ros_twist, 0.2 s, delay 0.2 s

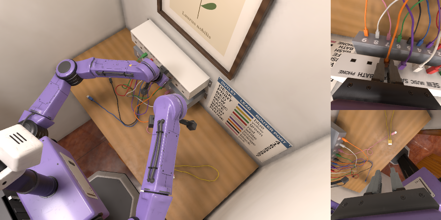R 450 -77 403, -13 11 -99, -64 -77 0, 27. L 670 143 246, 51 1 -86, -1 100 0, 14. Base. Camera 289 -302 1220, 26 31 -91, 78 -62 1

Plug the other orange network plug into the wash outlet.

right_twist: {linear: {x: 0.000, y: 0.000, z: 0.000}, angular: {x: 0.00, y: 0.00, z: 0.00}}
right_gripper: {position: 0.027}
left_twist: {linear: {x: -0.002, y: -0.001, z: -0.003}, angular: {x: 0.02, y: -0.02, z: 0.00}}
left_gripper: {position: 0.027}
cmd_vel: {linear: {x: 0.000, y: 0.000}, angular: {z: 0.00}}
